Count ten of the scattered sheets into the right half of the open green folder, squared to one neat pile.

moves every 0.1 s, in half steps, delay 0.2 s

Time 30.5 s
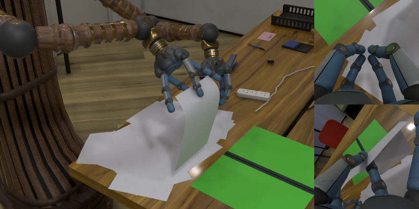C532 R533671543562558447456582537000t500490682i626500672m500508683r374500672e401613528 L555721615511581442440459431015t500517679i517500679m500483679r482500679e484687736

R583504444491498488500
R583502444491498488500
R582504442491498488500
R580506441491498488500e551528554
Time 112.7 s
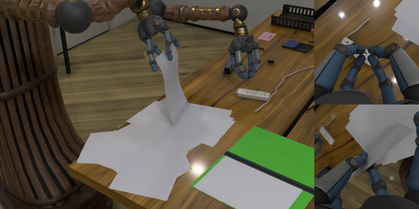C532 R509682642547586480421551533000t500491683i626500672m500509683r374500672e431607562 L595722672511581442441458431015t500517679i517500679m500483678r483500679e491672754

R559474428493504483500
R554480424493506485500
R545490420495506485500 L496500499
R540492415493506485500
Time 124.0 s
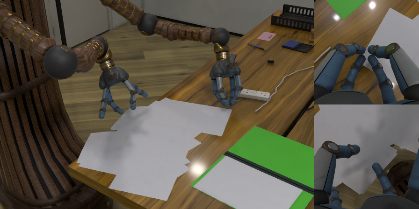C532 R461732627540583460427555541050t500465679i646500658m500535679r355500659e421648557 L571733638510581442440459431015t500517679i517500679m499482679r482500679e483686744

R451540574505498485500 L505466510
R460554547502498484500 L505466510
R488564515495498483500 L504470508
R509558493495500485500 L501476504
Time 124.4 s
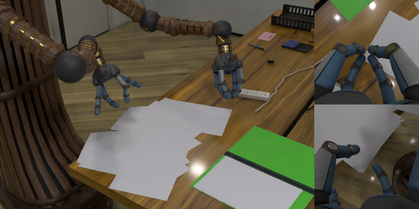C532 R452739645550580466432560543050t500465679i646500658m500535679r354500657e423659570 L573726640510581442440459431015t500517679i517500679m500483679r483500679e485682746

R510538489497500490500 L499484502
R507518492498498495500 L499490502
hold
R498500499500500500500
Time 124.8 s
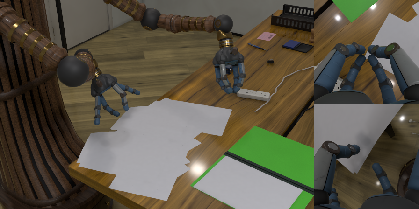C532 R454750644557573463438568540050t500465679i646500658m500535679r354500657e423663573 L574722641510581442440459431015t500517679i517500679m500483679r483500679e486681747

R498498499
hold
hold
R493490502 L487500500500502500500
R487476506 L475502498500506500500
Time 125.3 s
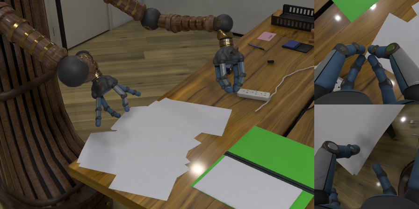C532 R454750644557573463438568540050t500465679i646500658m500535679r354500657e423663573 L574722641510581442440459431015t500517679i517500679m500483679r483500679e486681747

R481454512 L456504497500512500500
R479434512 L440508496500516500500e485512512
R496420492497500501500 L434510494500518500500
R518420468497500503500 L434510496500518500500
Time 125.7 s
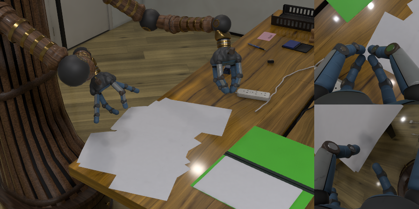C532 R452745646557573463438568540050t500465679i646500658m500535679r354500657e423662573 L569723641507581442437459434015t500517679i517500679m500483679r483500679e484683748

R531440437495498509500 L432512495500520500500
R533466412493496514500 L432510495499520502500
R533482399490496518500 L432510493501520503500
R529490398490496518500 L432512495502520501500e485510507
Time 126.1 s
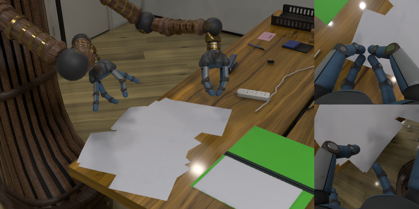C532 R455729639555575462435566538050t500465679i646500658m500535679r354500657e424652565 L554725640500581441428459444015t500517679i517500679m500483679r483500679e478688751

R527494399490496518500 L432514495500520500500e485512507
R527498399489496519500e470438441 L434516496499518502500e482516504
R527502397489496519500e470440447 L436520497499518502500e483516500
R527506399490496518500 L439526498502518501500
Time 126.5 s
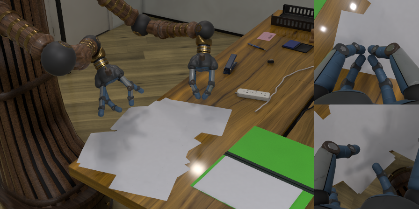C532 R462727614544579458424558529050t500465679i646500658m500535679r354500657e416635545 L537729639490581442420459456015t500517679i517500679m500483679r483500679e472693753

R524514409492496516500 L448536497502514501500
R519522422493496514500 L463544498499510502500
R512534449495498509500 L481544500499506502500
R506542477 L494540500
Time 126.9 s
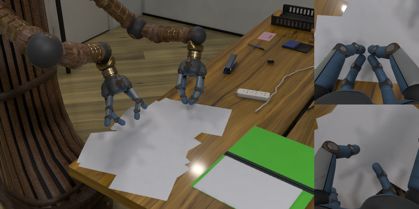C532 R468730592535581453416549523050t500465679i646500658m500535679r354500657e410626537 L525736639484581444416459465015t500517679i517500679m500483679r483500679e466697754

R500534494 L498526499
R498520499 L496514499
R496508501500498500500 L496504501
hold
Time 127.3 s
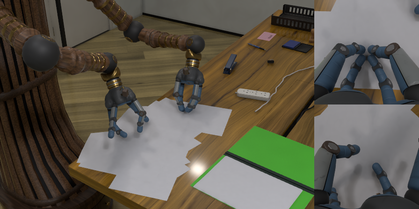C532 R469737587533581452414547521050t500465679i646500658m500535679r354500657e409629538 L524744639482581444415458467015t500517679i517500679m500483679r483500679e464699752

Lr498499501
Lm498498501
Rr501501501
L497494497505500498500r497498501e519486500
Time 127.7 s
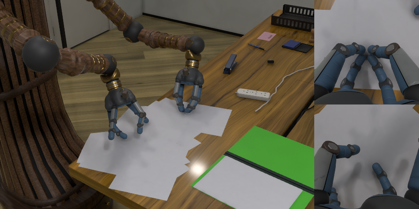C532 R469738587533582452414547521050t500465679i646500658m500535679r353499657e409630538 L524744639482581444415458467014t500517679i517500679m501484678r484501678e464699752

L498490495512500496500m497497501
Rr501502501 L496490494522500493500m498498501r498499501
L496494494530500492500m501500500r500501500
L496500492533500490500m501501500r501501500
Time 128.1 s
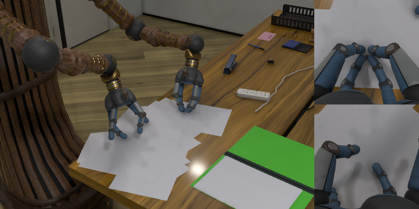C532 R469738587533582453414547521050t500465679i646500658m500535679r354499657e409630537 L524743638484586452414464464016t500517679i517500679m499482679r482499679e468696752

R498500499 L496504492529500489500
L495506496520500492500
L496508499
L498508499r500499500
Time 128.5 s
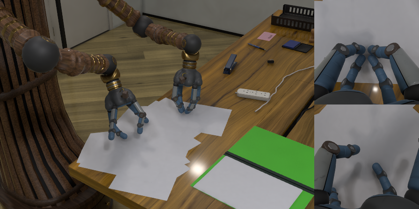C532 R469738587533582453414547521050t500465679i646500658m500535679r354500657e409630537 L524744638491595471412478457014t500517679i517500679m501483679r483501679e477690748

hold
Rr501501500 Lm498498501r499497501
Lm497498501r498497501
Lm497497501r498496501
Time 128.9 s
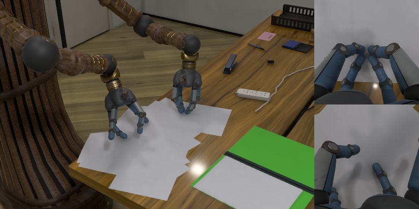C532 R469738587533582453414547521050t500465679i646500658m500535679r354500658e409630537 L524745638491595471412479457013t500517679i517500679m502484678r484502678e477690747

hold
R491500497 Lm496497502r498496502
R484500492 Lr497495502
R475500487r501501501 Lm496497502
R469500485
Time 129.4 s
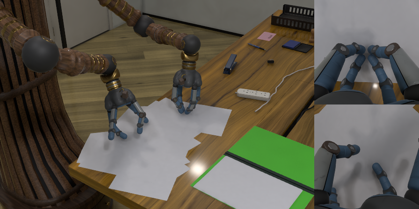C532 R468738587533582453414547521050t500465679i646500658m500535679r354500657e408630537 L524745638491595471412479457014t500517679i517500679m501484678r484502678e477690747

R467500484r501501502 Lm496497502r497495502
R465500486
R465500484 Lm496497502r497494502
R467500484r503501503 Lm495496502
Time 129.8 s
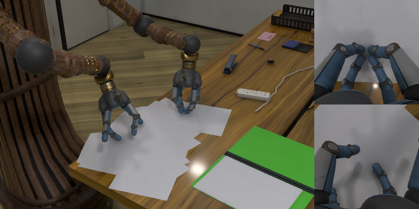C532 R462738584533582453414547521050t500465679i646500658m500535679r353500656e404629533 L524745638491595471412479457014t500517679i517500679m501483678r483501679e477690747

R473500486
R480500491
Rr502501502
Lr496494501
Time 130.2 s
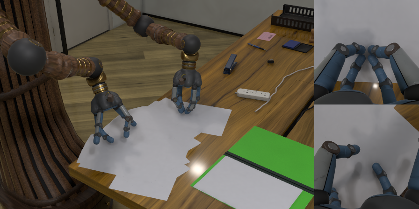C532 R456738581533582453414547521050t500465679i646500658m500535679r354500657e401629530 L524744638491595471412479457014t500517679i517500679m501483679r483501679e477690747

hold
R498502499 Lm495496502
Rr502501501
Lr497494502
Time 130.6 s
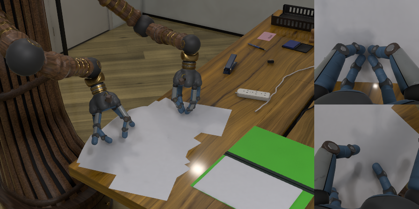C532 R455738581533582453414547521050t500465679i646500658m500535679r354500658e400629530 L524745638491595471412479457014t500517679i517500679m500483678r483500678e477690747

R498500499r501501500
Rr501501499
hold
Rr499501497 Lr496495502
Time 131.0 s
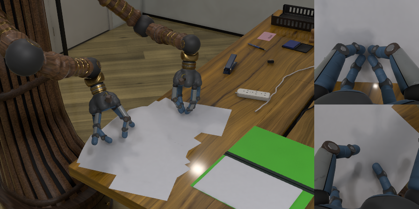C532 R455738581534582453414547521050t500465679i646500658m500535679r357500660e400629529 L524744638491595471412479457014t500517679i517500679m500483679r483500678e477690747

Lm495495502
hold
Rr498502498
Rr497502498 Lr496495503
R494488511499500497500 L502496507
R488474528500498494500 L507480515m495496503e507488509
